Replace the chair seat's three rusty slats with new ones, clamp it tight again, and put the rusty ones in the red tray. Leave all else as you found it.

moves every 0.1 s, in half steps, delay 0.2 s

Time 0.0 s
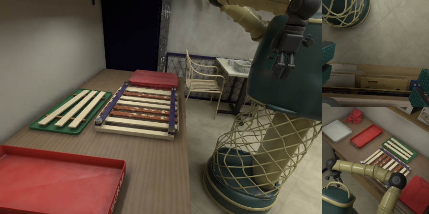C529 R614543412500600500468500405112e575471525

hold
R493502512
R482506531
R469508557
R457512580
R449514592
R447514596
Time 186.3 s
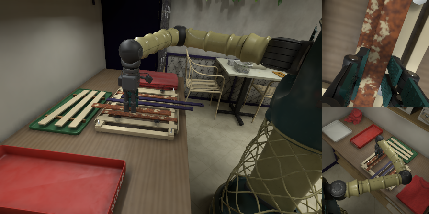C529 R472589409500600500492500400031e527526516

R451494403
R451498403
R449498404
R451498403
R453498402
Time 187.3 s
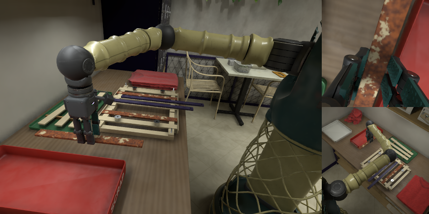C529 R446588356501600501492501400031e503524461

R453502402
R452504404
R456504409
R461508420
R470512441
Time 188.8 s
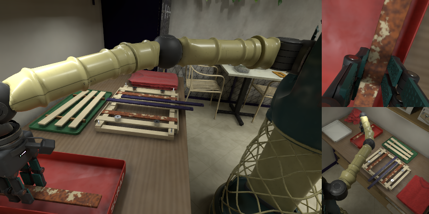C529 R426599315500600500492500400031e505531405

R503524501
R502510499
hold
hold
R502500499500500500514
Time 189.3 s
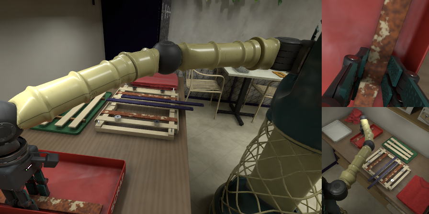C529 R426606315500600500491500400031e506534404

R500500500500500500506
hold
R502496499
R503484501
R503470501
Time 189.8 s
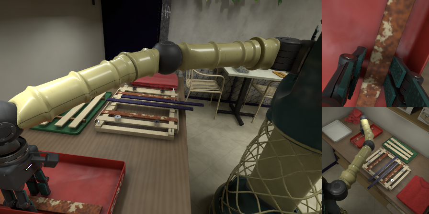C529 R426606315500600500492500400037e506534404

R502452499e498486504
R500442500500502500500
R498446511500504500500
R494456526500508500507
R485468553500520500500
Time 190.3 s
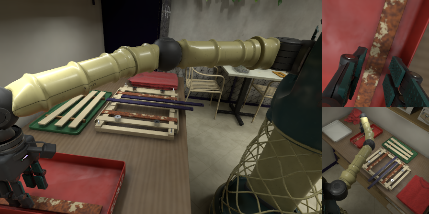C529 R426596315500600500491500400037e505529407

R480482574500530500500
R477490588500534500500
R476492589499536498500
R476492589499536498500
R477492591502536499500
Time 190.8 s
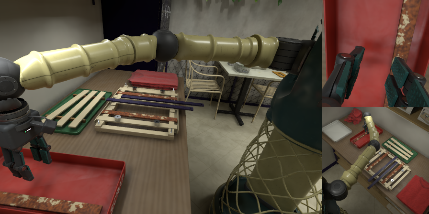C529 R422590330499600500471500404044e502526420

R475492592502536499500
R475494592500536500500
R476496589500536500500
R477496591500536500500
R477496588500536500500
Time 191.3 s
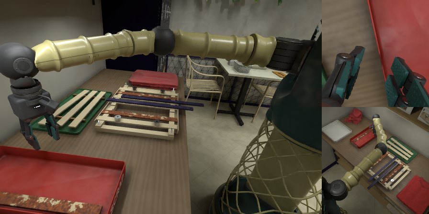C529 R414588357500600500438500422044e501524443

R477496591500536500500
R477496591500536500500e504506553
R477498591502536499500
R476500589502536499500
R476500589501536502500
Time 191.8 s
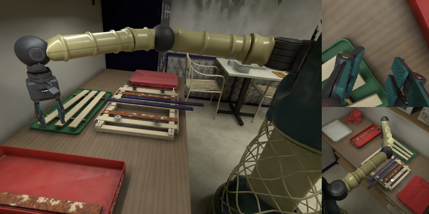C529 R407588382500600500415500447044e503525457

R477502591501536502500
R477502591500536500500
R476504589500536500500
R476504589501536502500
R477502591501536502500
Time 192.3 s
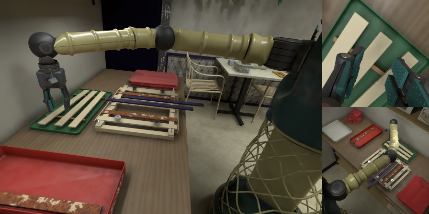C529 R401589404500600500403500475044e504525466

R477502588500536500500
R480508581500532500500
R484516566501526502500
R492522542501516502500
R499526520503508501500
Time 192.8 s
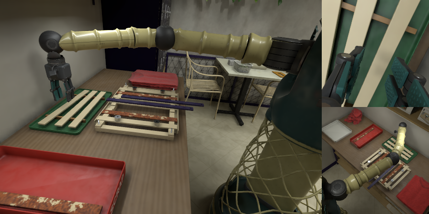C529 R394591428500600499400500508044e506526473

R504516502
hold
hold
hold
hold
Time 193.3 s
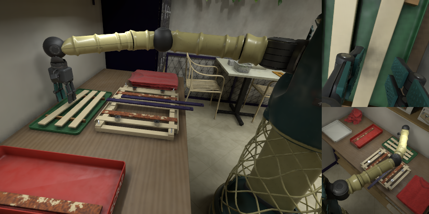C529 R392597435500600500401500516044e507527476

R507496493500500500500
R507504496
R507518496500498500500
R505528497
R503528498
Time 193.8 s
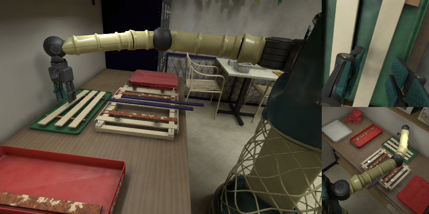C529 R392597435500600500401500516044e507526477

R504520499
hold
R503502501
hold
R502502499500500500478
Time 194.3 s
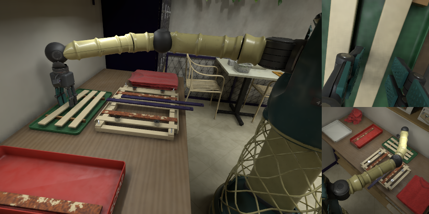C529 R393602434500600500401500515044e507528477

hold
hold
hold
hold
hold
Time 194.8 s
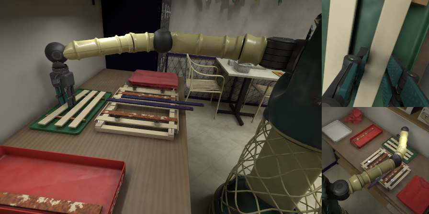C529 R392602434500600500401500515031e507528476

hold
hold
R506502501
R506504501
hold
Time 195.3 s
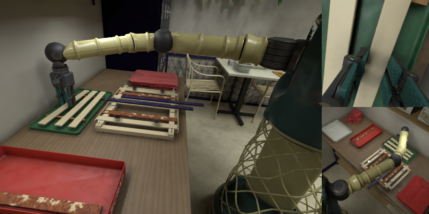C529 R392602434500600500401500515031e507529476

hold
R502490499
R503476501e498510489
R503458501
R510448500500502500500
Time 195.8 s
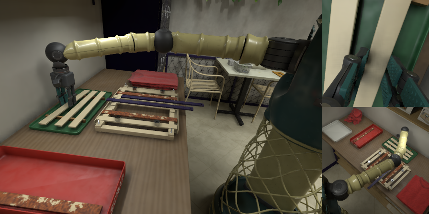C529 R393602434500600500401500515031e507529476

R528448495500510500500
R552458494500520500500
R569472495500530500500
R579482492500536500500
R583490490499536498500
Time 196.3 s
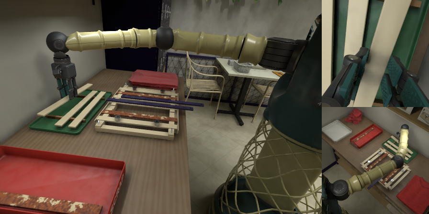C529 R398591435499600500403499523031e509525484

R584490492499536498500
R582490493499536498500
R584490492499538498500
R584492492499538498500
R584496492501538497500
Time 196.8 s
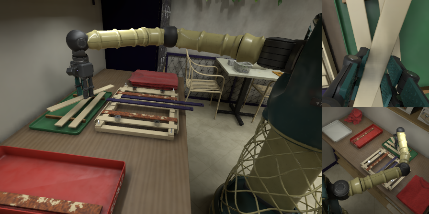C529 R420588434499600500418499557031e520525506

R582498493501536497500
R582498493499536498500
R582500493499538498500
R580502494499538498500
R580504494501538497500
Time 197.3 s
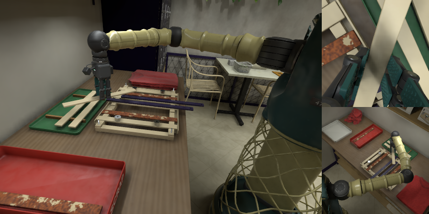C529 R442587433499600500442499582031e529526518

R582506496501538497500
R580508497499536498500
R580508497499536498500
R578508498499538498500
R577510496501538497500
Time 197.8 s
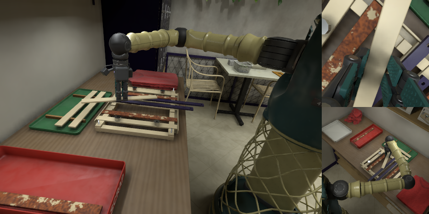C529 R463588431498600500474499597031e537528528

R573516497499536496500
R565522500499532498500
R544532501499520498500
R521536503499508498500
R505526504
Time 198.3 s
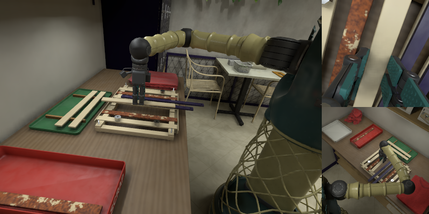C529 R481591430499600501504499600031e543529533

R498512504499502498500
R496502505
hold
hold
hold
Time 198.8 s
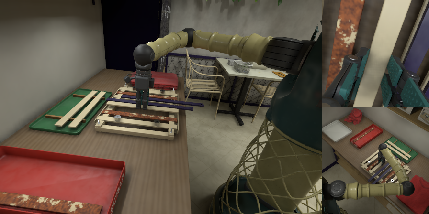C529 R484596431500600500508500600031e544530535

R506494494
R506492491
hold
hold
hold
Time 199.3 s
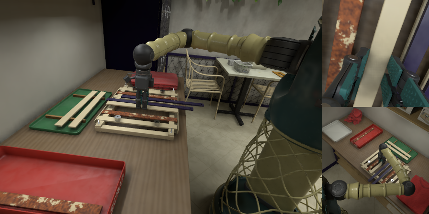C529 R484596430500600500508500600031e543530534

hold
R500504500509500499500
R498510501517500496500
R498512501518500495500
R498510501517500496500
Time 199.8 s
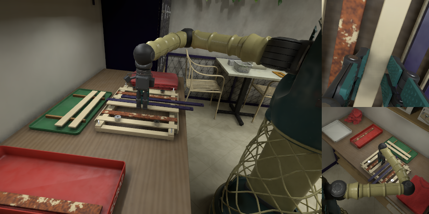C529 R484596430500600502508498600031e543530533

R496504501511500498500
R491502501
R494504502501500502500
R500506500501500504500
R503502493
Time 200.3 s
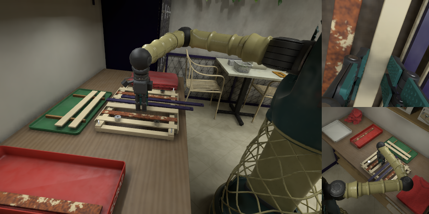C529 R483598430504599514508486599031e537529528

R502500489498500501500
R504500492491498501500
R503502498482500502500
R504504502479500502500
R504504502484500501500
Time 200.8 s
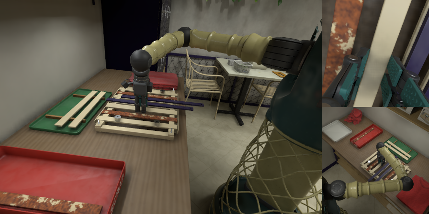C529 R483599430501599512508488599031e538529529

hold
hold
R503498498498500501514
R503498498498500501511
hold
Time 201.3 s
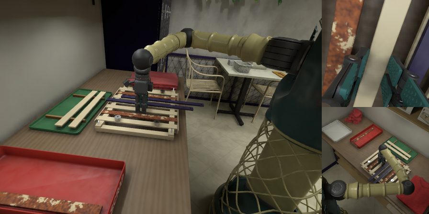C529 R483601430501600501508499600031e543530533

R502496499
R502486499
R502474499
R501464497
R499464491
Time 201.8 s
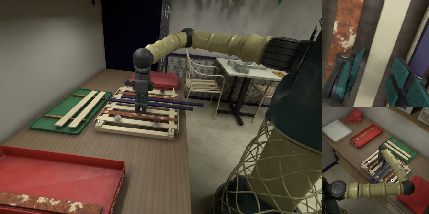C529 R483599430500600500508500600045e543530534

R498470475
R496482459
R495494450
R499504448
R500514461501500502503
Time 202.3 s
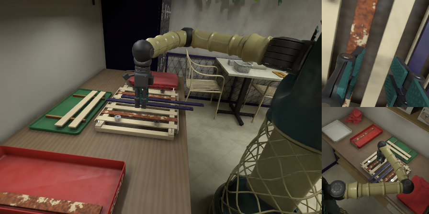C529 R483591424500600500508500600042e538529529

R500520476
hold
R501504497
hold
hold
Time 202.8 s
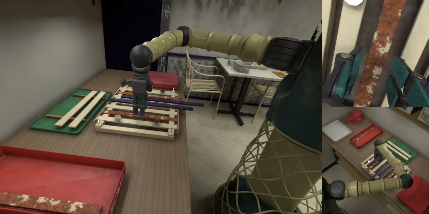C529 R482595416500600501509500600045e534528525

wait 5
R499500503
R498502504
hold
hold
hold
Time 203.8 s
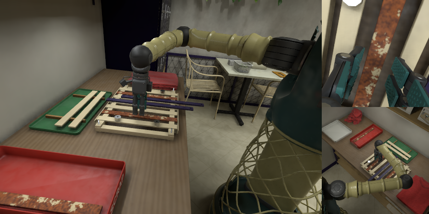C529 R482595417500600500508500600045e534528525

R503512498500500500497
R503526498
R502530499
R502522499
R502510499
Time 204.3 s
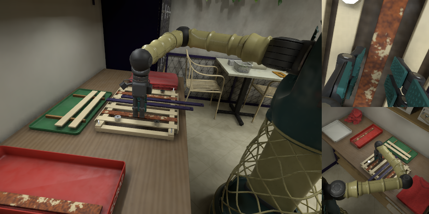C529 R482599417500600500508500600042e534528525

R502502499
hold
R502500499500498500480
hold
hold
hold
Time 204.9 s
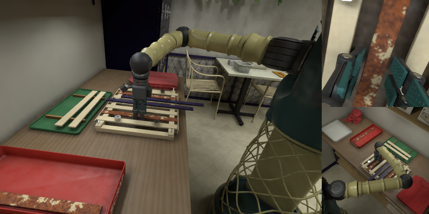C529 R482601417500600500508500600033e534528525

hold
hold
R502486499
R502472499
R498456497
R493450490
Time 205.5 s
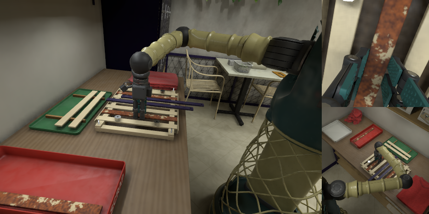C529 R482600417500600500508500600031e534528525

R480458467
R466472446
R450484425
R440488415
R438490409e439502411
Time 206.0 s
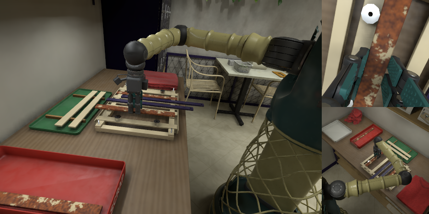C529 R475590406500600500508499600031e526525515

R437490407e447508411
R436494406e447502401
R435494404e454498403
R437496407e459496400
R438496409e463494399
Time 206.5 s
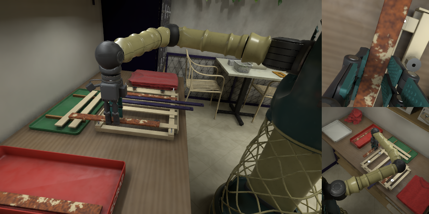C529 R459589385501600501508499600031e514524495

R438498409e469500400
R438502409e474496397
R438508409499502503500e478504392
R437504410
R442506418
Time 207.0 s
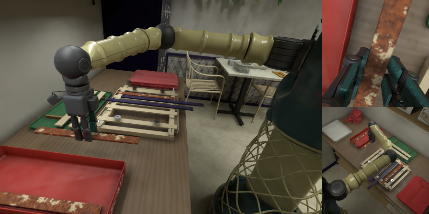C529 R442589360501600500508500600031e504524466

R448506427
R463512445
R476518465
R488512486
R498502497
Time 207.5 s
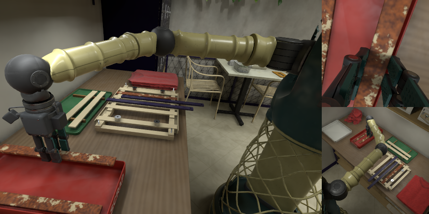C529 R429592341501600500508500600031e501525438

hold
hold
R501516497
R500536493
R501548494
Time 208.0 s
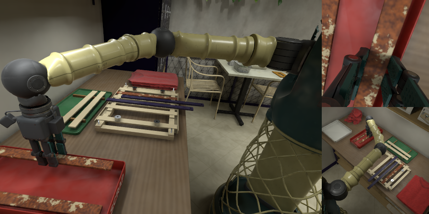C529 R428595339500600500508500600031e501527435

R501546497
R503536501
R503522501
R502510499
hold
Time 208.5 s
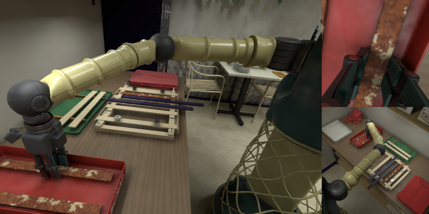C529 R428606339500600500508500600031e501531433

hold
hold
R502500499500500500514
R502500499500500500506
hold
R503496501500502500500
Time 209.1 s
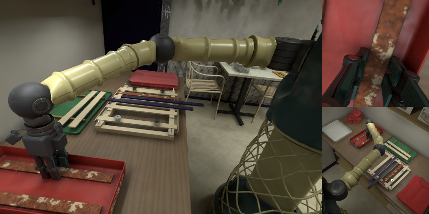C529 R428606339500600500508500600037e501531433

R503484501
R502470499
R502452499
R501440502
R499442513500494500500
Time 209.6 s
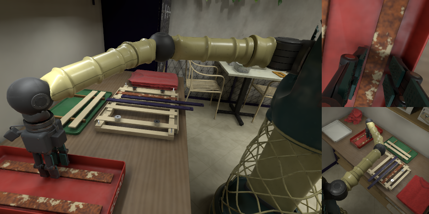C529 R428602339500600500509500600037e501530433

R499454527500488500507e499490530
R496468548500478500500e500494546
R494482567500468500500
R496490575500464500500
R496490575499464498500
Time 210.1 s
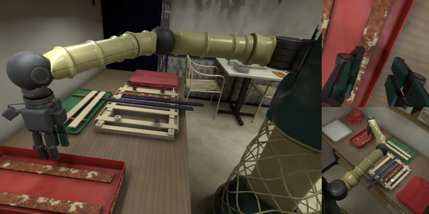C529 R427591346499600500497500600044e501525440

R494492577502462499500
R496492575502462499500
R496494575502464499500
R494494577500464500500
R496496575500462500500
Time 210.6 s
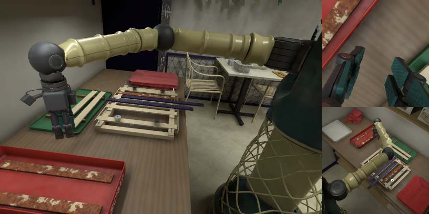C529 R425589367500600500463500593044e503524458

R496496575502464499500
R496498575502464499500
R496498575499462498500e517506556
R496500575499464498500e518508555
R494500577500464500500e519506553
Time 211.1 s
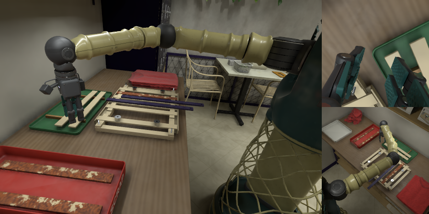C529 R424588388499600500433500574044e506523474

R494502574502462499500e517504546
R494502574502462499500
R494500574500464500500
R497506577500464500500
R497504574500464500500
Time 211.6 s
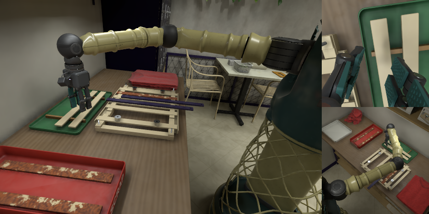C529 R422589411500600500410500544044e512525491

R496506573500464500500
R497510570500464500500
R498514564500468500500
R499524544503480501500
R502528521503490501500
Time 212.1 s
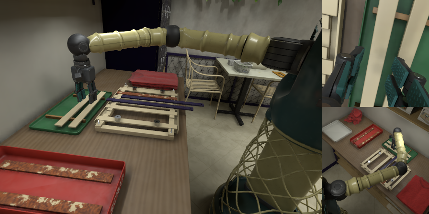C529 R420592429500600499401500514044e517526500

R502518503
R505502497
hold
hold
hold
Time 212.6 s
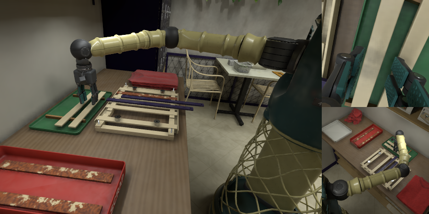C529 R419597434500600500400500507044e518526503

hold
R507496493
R509496492
R509496492
R506498494
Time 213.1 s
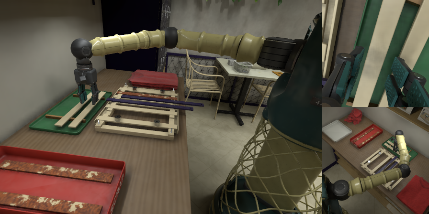C529 R420596433500600500400500507044e519526503

hold
hold
hold
R503518501500500500497
R503532501500498500500
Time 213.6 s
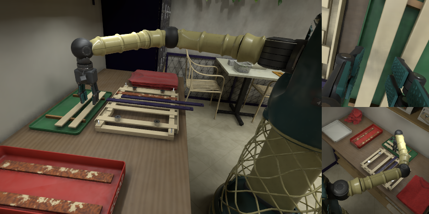C529 R420595432500600500400500507044e519526503

R501534502
R501526502
R501516502
hold
hold
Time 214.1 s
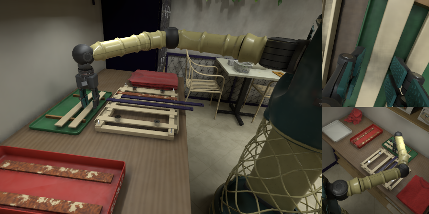C529 R421602433500600501400500507041e518527503

R502500499500500500481
R502500499
hold
hold
hold
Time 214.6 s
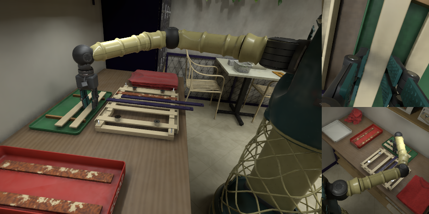C529 R421602433500600500400500507031e518527503

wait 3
R499502503
R498504504
R499506503
R501506502
hold
hold
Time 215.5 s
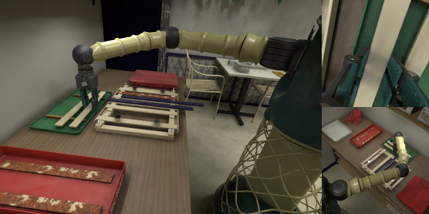C529 R420602433500600500400500507031e518527503

R501494502
R501478502
R500458500
R506446498500498500500e503498508
R522448493500488500500
